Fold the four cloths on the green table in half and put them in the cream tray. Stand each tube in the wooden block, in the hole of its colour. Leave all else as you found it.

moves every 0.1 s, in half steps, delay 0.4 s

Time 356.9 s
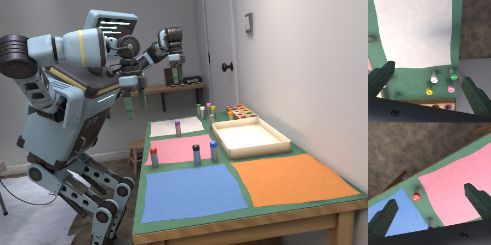C516 R455554469500600499519501598110e382497444 L489543579500600500518500598110e461508649

hold
E509499
E533497
E566494
E599490
E623488
E635487
E632487
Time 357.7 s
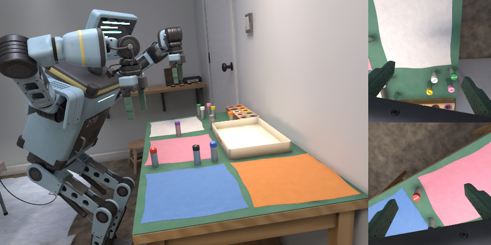C516 R455554469500600500519501598110e382497444 L489543579500600500518500598110e461508649

E614489
E583492
hold
hold
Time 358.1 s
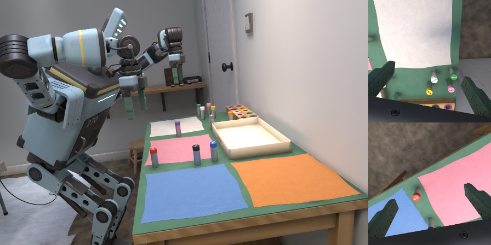C516 R455554469500600499519501598110e382497444 L489543579500600500518500598110e461508649

hold
hold
hold
hold
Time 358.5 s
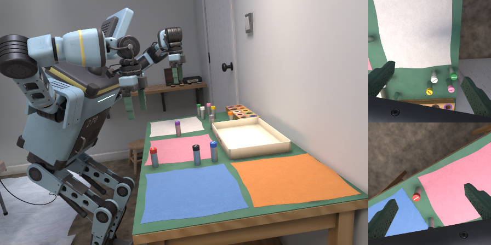C516 R455554469500600499519501598110e382497444 L489543579500600500518500598110e461508649

hold
E496500
E482500
E458502
E428504
E398506
E373507
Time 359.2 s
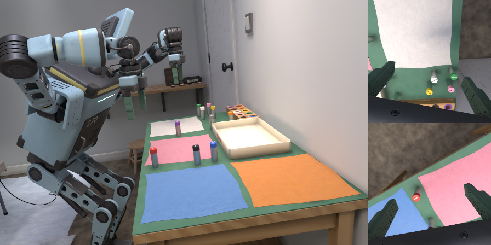C516 R455554469500600499519501598110e382497444 L489543579500600500518500598110e461508649

E353508
E339509
E331509
E332509
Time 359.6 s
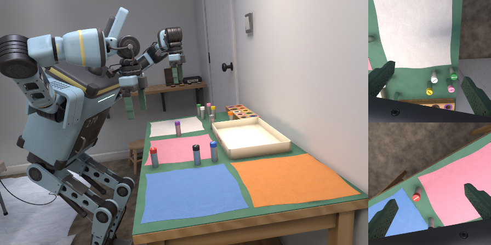C516 R455554469500600499519501598110e382497444 L489543579500600500518500598110e461508649

E340509
E355508
E376507
E403505
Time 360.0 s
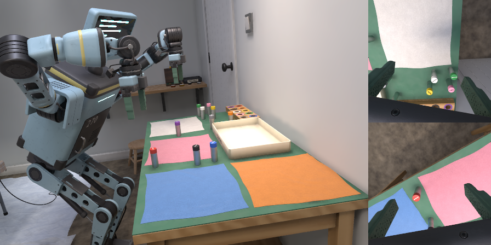C516 R455554469500600499519501598110e382497444 L489543579500600500518500598110e461508649

E434503
hold
hold
hold
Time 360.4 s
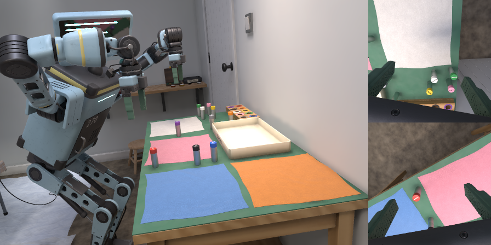C516 R455554469500600499519501598110e382497444 L489543579500600500518500598110e461508649

hold
hold
hold
hold
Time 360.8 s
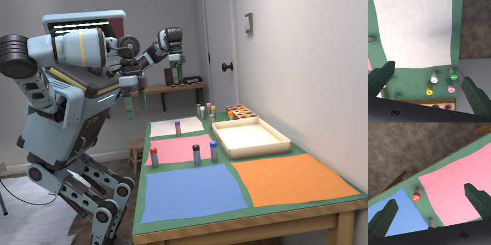C516 R455554469500600499519501598110e382497444 L489543579500600500518500598110e461508649

E504503
E523513
E553528
E588546
E617561
E636572
E642575
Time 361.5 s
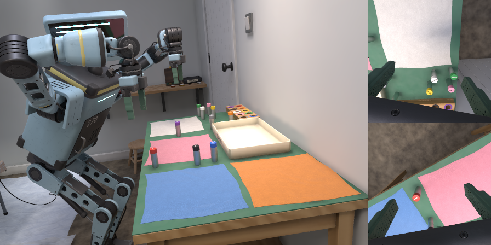C516 R455554469500600499519501598110e382497444 L489543579500600500518500598110e461508649

E634570
E614559
E581542
hold
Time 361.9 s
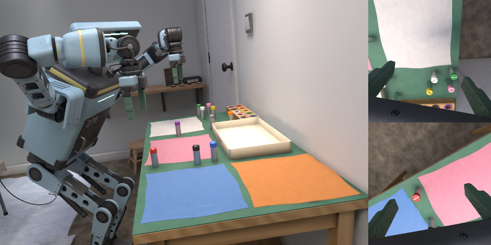C516 R455554469500600499519501598110e382497444 L489543579500600500518500598110e461508649

hold
hold
hold
hold
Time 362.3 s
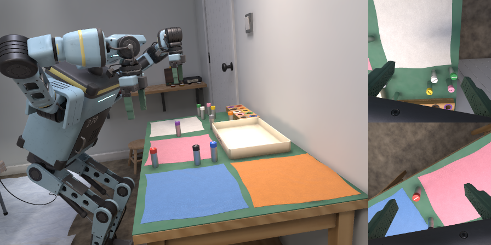C516 R455554469500600499519501598110e382497444 L489543579500600500518500598110e461508649

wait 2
B500499501
B502496503
B505492506
B509486509
B512481513
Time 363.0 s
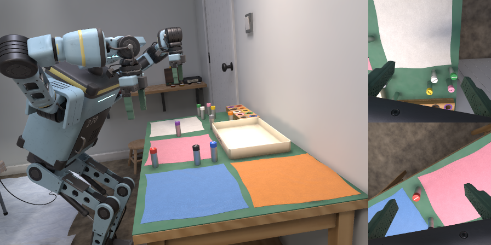C516 R455554469500600499519501598110e382497444 L489543579500600500518500598110e461508649

B514477516
B516473519
B519470521
B521468523
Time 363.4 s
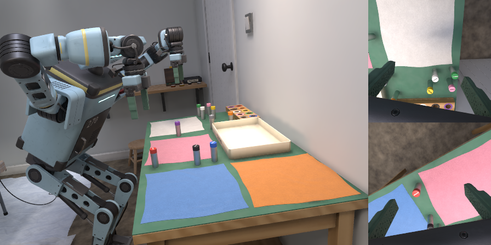C516 R459554466500600499517501599110e385497441 L490543577500600500516500599110e461508647

B522465524
B522464525
B523463526
B523463526
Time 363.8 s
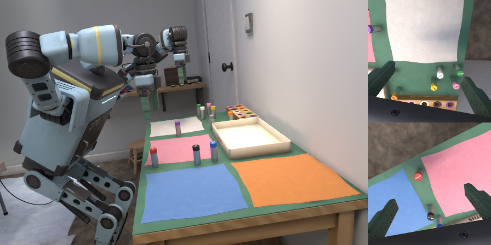C516 R470554459500600499511501599110e397497431 L495543572500600500511500599110e462508640

B522465525
B521466524
B520468523
B518471521
